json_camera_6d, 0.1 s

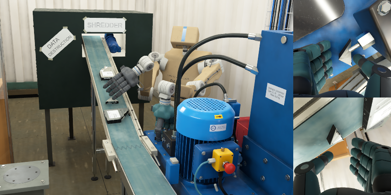R -210 -41 1923, -79 62 0, 4 5 -100, 48, tips 0 -39 181, 43 35 184, 14 35 184, -14 35 184, -43 35 184. L 82 202 1772, -9 95 28, -33 24 -91, 60, tips 0 45 180, 43 -41 184, 14 -41 184, -14 -41 184, -43 -41 184. Camera 742, 3 -96 -29
{"right": {"position": [-0.210, -0.041, 1.923], "rotation": [0.617, 0.784, 0.064, 0.039, 0.050, -0.998], "gripper": 0.048, "thumb": [0.000, -0.039, 0.181], "index": [0.043, 0.035, 0.184], "middle": [0.014, 0.035, 0.184], "ring": [-0.014, 0.035, 0.184], "little": [-0.043, 0.035, 0.184]}, "left": {"position": [0.082, 0.202, 1.772], "rotation": [0.939, 0.179, -0.294, -0.331, 0.238, -0.913], "gripper": 0.060, "thumb": [0.000, 0.045, 0.180], "index": [0.043, -0.041, 0.184], "middle": [0.014, -0.041, 0.184], "ring": [-0.014, -0.041, 0.184], "little": [-0.043, -0.041, 0.184]}}

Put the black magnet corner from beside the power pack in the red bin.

{"right": {"position": [-0.210, -0.041, 1.924], "rotation": [0.617, 0.785, 0.064, 0.039, 0.050, -0.998], "gripper": 0.048, "thumb": [0.000, -0.038, 0.181], "index": [0.043, 0.036, 0.184], "middle": [0.014, 0.035, 0.184], "ring": [-0.014, 0.036, 0.184], "little": [-0.043, 0.035, 0.184]}, "left": {"position": [0.083, 0.202, 1.772], "rotation": [0.939, 0.180, -0.294, -0.332, 0.238, -0.913], "gripper": 0.052, "thumb": [0.000, 0.040, 0.180], "index": [0.043, -0.036, 0.184], "middle": [0.014, -0.036, 0.184], "ring": [-0.014, -0.036, 0.184], "little": [-0.043, -0.036, 0.184]}}
